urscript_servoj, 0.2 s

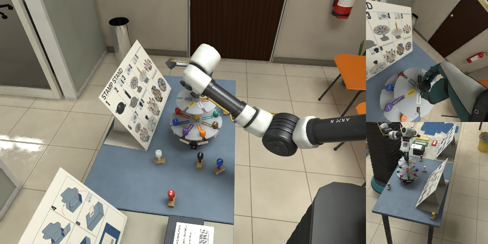R joints 40 14 76 -21 -97 55, 562 -432 256, 1 1 -100, 37 -93 0, 26, tips 15 27 124, 24 67 126, 6 68 126, -10 41 58, -21 40 53. Torso joints 445. Base. Camera 303 319 888, 27 -65 -71, -93 -37 -1
servoj([0.7061, 0.2498, 1.3280, -0.3598, -1.6899, 0.9590])
rq_move(187)
set_thumb([0.015, 0.027, 0.124])
set_index([0.024, 0.067, 0.126])
set_middle([0.006, 0.068, 0.126])
set_ring([-0.010, 0.041, 0.058])
set_little([-0.021, 0.040, 0.053])
set_torso([0.445])
set_base([0.000, 0.000, 0.0000])

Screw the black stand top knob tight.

servoj([0.8558, 0.1890, 1.0380, -0.5393, -1.8177, 1.3591])
rq_move(227)
set_thumb([0.014, 0.036, 0.122])
set_index([0.023, 0.061, 0.125])
set_middle([0.006, 0.061, 0.124])
set_little([-0.021, 0.041, 0.052])
set_base([0.000, 0.000, 0.0004])
